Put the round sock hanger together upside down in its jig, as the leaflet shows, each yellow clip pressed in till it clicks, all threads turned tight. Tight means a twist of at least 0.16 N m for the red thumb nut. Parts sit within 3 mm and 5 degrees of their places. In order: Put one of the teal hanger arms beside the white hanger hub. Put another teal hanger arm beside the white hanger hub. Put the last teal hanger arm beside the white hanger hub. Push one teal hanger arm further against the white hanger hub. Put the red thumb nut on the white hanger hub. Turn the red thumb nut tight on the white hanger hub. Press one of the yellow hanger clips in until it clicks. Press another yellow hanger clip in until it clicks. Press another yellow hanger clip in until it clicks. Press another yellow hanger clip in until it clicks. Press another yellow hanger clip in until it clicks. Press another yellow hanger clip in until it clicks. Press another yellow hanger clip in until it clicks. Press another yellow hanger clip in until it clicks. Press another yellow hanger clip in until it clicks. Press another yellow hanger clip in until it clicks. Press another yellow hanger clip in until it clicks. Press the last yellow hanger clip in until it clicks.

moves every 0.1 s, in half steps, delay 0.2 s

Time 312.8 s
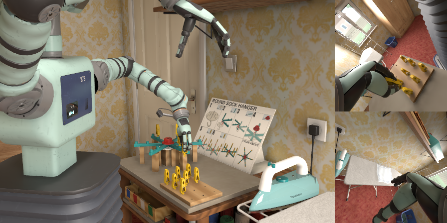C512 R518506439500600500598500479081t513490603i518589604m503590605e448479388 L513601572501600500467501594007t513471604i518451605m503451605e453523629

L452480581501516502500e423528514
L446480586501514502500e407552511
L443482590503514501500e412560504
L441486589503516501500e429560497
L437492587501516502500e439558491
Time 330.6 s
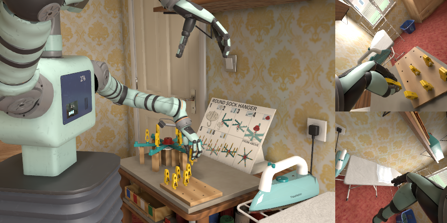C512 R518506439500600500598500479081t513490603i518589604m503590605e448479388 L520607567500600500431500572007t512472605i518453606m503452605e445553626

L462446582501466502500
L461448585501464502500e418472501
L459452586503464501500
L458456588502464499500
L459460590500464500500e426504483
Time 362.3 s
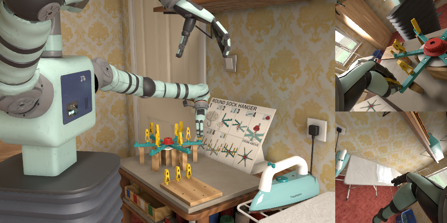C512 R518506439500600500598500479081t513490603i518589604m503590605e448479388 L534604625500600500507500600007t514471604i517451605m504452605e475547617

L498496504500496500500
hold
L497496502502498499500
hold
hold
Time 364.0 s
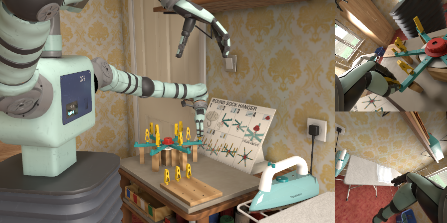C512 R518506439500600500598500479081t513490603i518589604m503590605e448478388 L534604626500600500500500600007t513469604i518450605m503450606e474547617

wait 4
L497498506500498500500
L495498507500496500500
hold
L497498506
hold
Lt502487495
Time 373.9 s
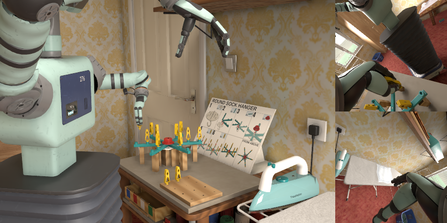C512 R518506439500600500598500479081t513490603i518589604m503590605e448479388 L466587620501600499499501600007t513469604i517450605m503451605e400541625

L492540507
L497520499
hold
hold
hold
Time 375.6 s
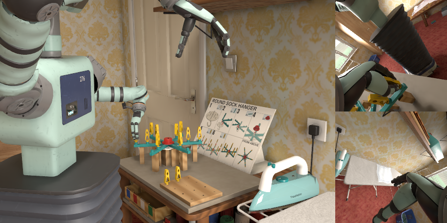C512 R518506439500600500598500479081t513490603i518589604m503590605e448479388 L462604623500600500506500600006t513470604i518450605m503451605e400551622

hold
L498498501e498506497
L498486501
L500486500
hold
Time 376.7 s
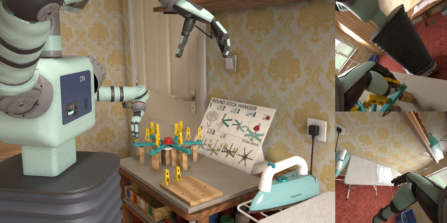C512 R518506439500600500598500479081t513490603i518589604m503590605e448479388 L463603624500600500506500600007t513470604i518451605m503451605e400552622

L498500497
L499498494500496500500
L498496492
L499496494502496499500
hold
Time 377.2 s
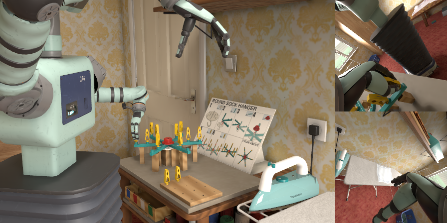C512 R518506439500600500598500479081t513490603i518589604m503590605e448479388 L462604623500600499505501600007t513470604i518451605m503451605e400552621

L498496497500498500500
hold
hold
hold
hold
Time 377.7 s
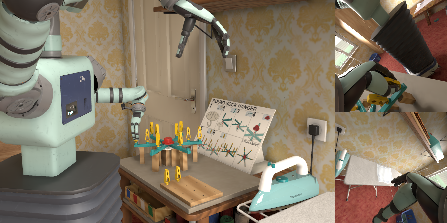C512 R518506439500600500598500479081t513490603i518589604m503590605e448479388 L462604623500600500503500600007t513470604i518451605m503451605e399553621

hold
Lt501491497i500505498m500503498
L499498498t501500500i500501500m500501500
Lt500501500i500499500m500499500
L499494498t500501500i500498500m500498500
L499472498t500502500i500498500m500497500
L500446500t500502500i500497500m500497500
L513424499500492500500t500505499i500494500m500495500
L529412495500482500500t500504500i500496500
L546418480500476500500m500497500
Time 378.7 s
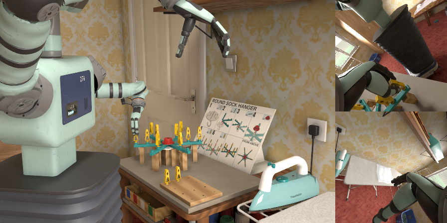C512 R518506440500600500598500479081t513490603i518589604m503590605e448479388 L463596623500600500502500600014t513474605i518447605m503447605e399548622

L563434462500472500500e525480516
L572456445497470499500e535504512
L572474433499472498500
L569490424499472498500
L567504420499472498500
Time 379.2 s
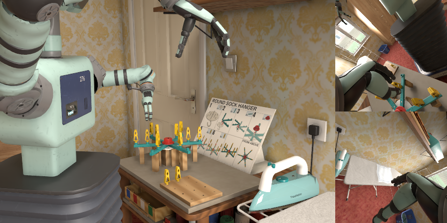C512 R518506439500600500598500479081t513490603i518589604m503590605e448479388 L479580613499600500478500597021t513478605i518444605m503444605e404540627

L563514418499470498500
L558522416498472497500
L554530416498478497500
L550538418499482498500
L544548420
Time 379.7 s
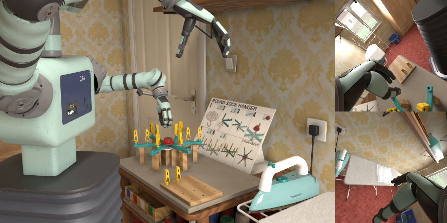C512 R518506439500600500598500479081t513490603i518589604m503590605e448478388 L496584591499600500454499589021t513478605i518444605m503444605e416544629

L538554421e560544491
L531562425500500496500e552558482
L522570430e541566474
L507578440e521570467
L496582452e502570464
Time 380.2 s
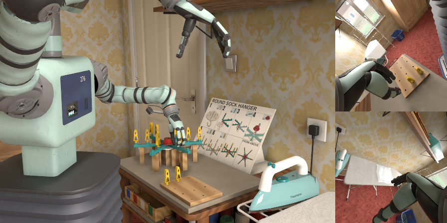C512 R518506439500600500598500479081t513490603i518589604m503590605e448479388 L507600570499600500448499586021t513478605i518444605m503444605e433554627

L491574468e492558466
L491562484e487544473
L494550494e488532479
L497538499
L500520500
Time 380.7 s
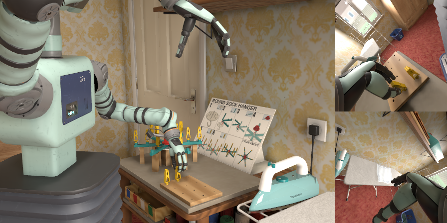C512 R518506439500600500598500479081t513490603i518589604m503590605e448479388 L506621562500600500448500586021t513478605i518444605m503444605e434570619

hold
hold
hold
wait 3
L496498500t500493499i500504500m500505500
L495500499
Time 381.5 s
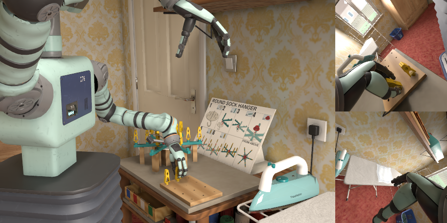C512 R518506439500600500598500479081t513490603i518589604m503590605e448479388 L507625562500600500448500586021t513478605i518444605m503444605e433573617

Lt500494500m500505500
L497498499t500496500i500504500m500505500
Lt500497500m500505500
Lt500501500i500504500m500501500
Lt500495498i500501499m500501499
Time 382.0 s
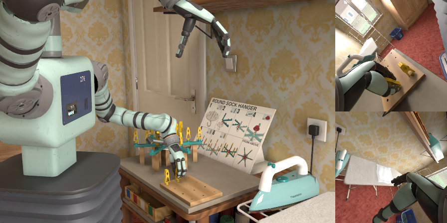C512 R518506439500600500598500479081t513490603i518589604m503590605e448479388 L506625562500600500448500586010t513471605i518448605m503450606e433573617

L498494501t501488496i500505498m500503498
L504478502t502482493i499508496m500505497
L508458507500498500500t502483494i499509497
L510442526500490500500m501506497
L508432546500484500500i500510497m501506498e490456527
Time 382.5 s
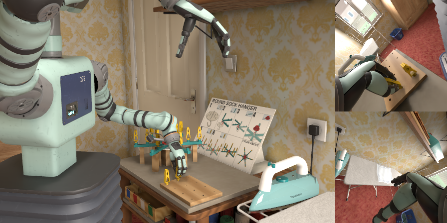C512 R518506439500600500598500479081t513490603i518589604m503590605e448479388 L507622562500600500448500586007t513470604i517450605m503450605e433572618

L492432558500478500500t501485494e467452526
L474438563500472500500e445450525
L460446567500468500500e427454517
L448452567500468500500e413458506
L438458561500468500500e405462495
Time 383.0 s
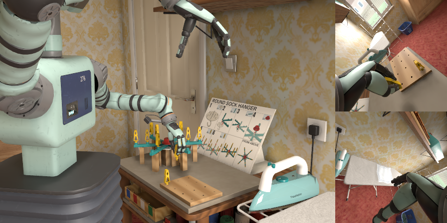C512 R518506439500600500598500479081t513490603i518589604m503590605e448479388 L505605576500600500432500573007t513469604i518449605m504450605e427560625

L432466555500468500500e401468483
L426480544503472501500e400480470
L426492531503478501500
L444504516501488502500
L467514503
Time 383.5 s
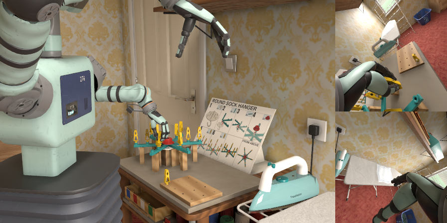C512 R518506439500600500598500479081t513490603i518589604m503590605e448479388 L488597591500600500414500552007t513469604i518449605m504450605e401551622

L486510499500498500500
hold
hold
hold
hold
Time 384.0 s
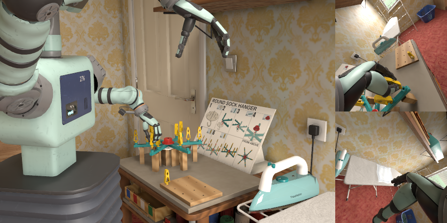C512 R518506439500600500598500479081t513490603i518589604m503590605e448479388 L482599593500600500412500548007t513469604i518449605m504450605e391550617

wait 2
L499502498500510500500
L500506500500518500500
L498510501
L497514499500504500500
L499516498
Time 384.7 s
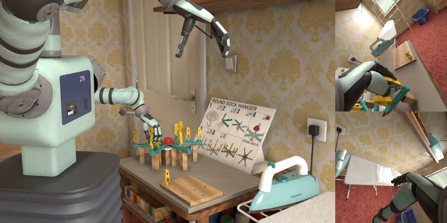C512 R518506439500600500598500479081t513490603i518589604m503590605e448479388 L482601593500600500416500555007t513469604i518449605m504450605e392550618

L499518498
L497518499
L498522501
hold
L501510502
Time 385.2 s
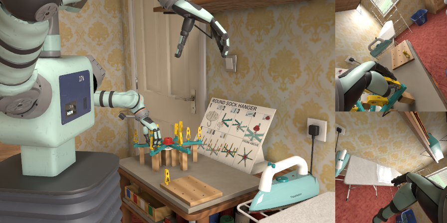C512 R517506439500600500598500479081t513490603i518589604m503590605e448479388 L481604592501600500417501555006t513469604i518450605m504451605e392552617

L501496502
L501484502e498498501
L500486500e498496501
Le501496502
L499492498
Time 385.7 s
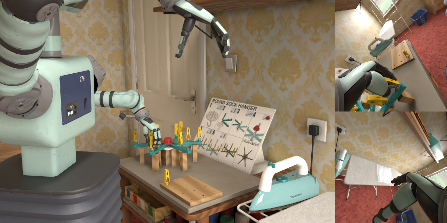C512 R518506439500600500598500479081t513490603i518589604m503590605e448479388 L482604593500600500417500555007t513470604i518450605m504451605e392553617

hold
hold
hold
L499500498
L501506497
L501504497500498500500
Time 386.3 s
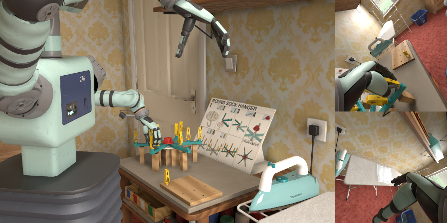C512 R518506439500600500598500479081t513490603i518589604m503590605e448479388 L481603593500600500417500555007t513470604i518450605m504451605e392552617

L503498498500496500500
L505498497500494500500
L505498497500494500500
hold
Lt501483494i499507497
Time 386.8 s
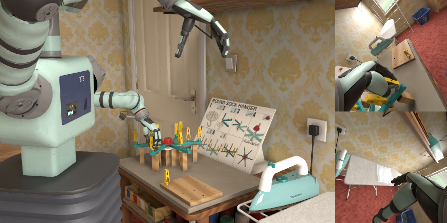C512 R517506439500600500598500479081t513490603i518589604m503590605e448479388 L482604592500600500415500553007t513471604i518451605m504451605e392553616

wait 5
L506498499
L506498499500498500500
hold
L508498498500498500500
L508498498500496500500
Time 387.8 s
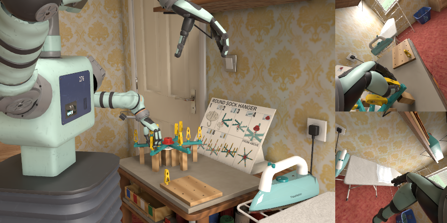C512 R517506439500600500598500479081t513490603i518589604m503590605e448479388 L482604592500600500414500551007t513471604i517452604m504452605e392554616

L508498498
Li500505498m500504498
hold
hold
hold
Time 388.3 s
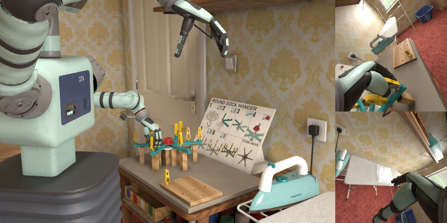C512 R517506439500600500598500479081t513490603i518589604m503590605e448479388 L482605592500600500413500550007t513472604i517452604m504452605e393554616

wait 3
L502496499500504500500
L501496502500508500500
L501496502t501481493
L502494499
hold
hold
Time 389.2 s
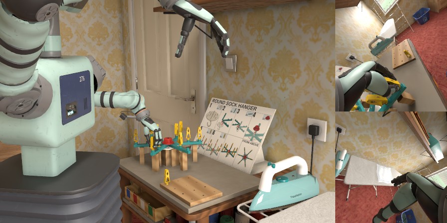C512 R518506439500600500598500479081t513490603i518589604m503590605e448479388 L482604592499600500415500553007t513471604i517451604m504451605e393553617

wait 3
L502498499t500491497i500503499m500503499
L502500499t500499500i500500501m500501500
Lt500501500i500499500m500499500
L502494499t500501500i500498500m500498500
L502472499t500501500m500497500
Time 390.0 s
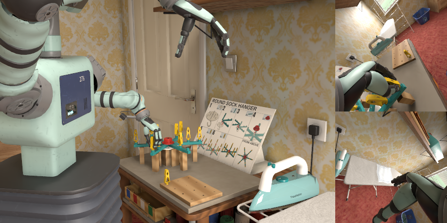C512 R517506439500600500598500479081t513490603i518589604m503590605e448479388 L482604592500600500415500553009t513472605i518450605m504451606e393553617

L502446499t500502500i500497500m500497500
L506422499500506500500t500504499i500495500m500494500e510472517
L513404499500514500500t499504499i500497500e519492517
L519396496500518500500t499503499i500498500e533484525
L522396494500520500500t499501500e546474531
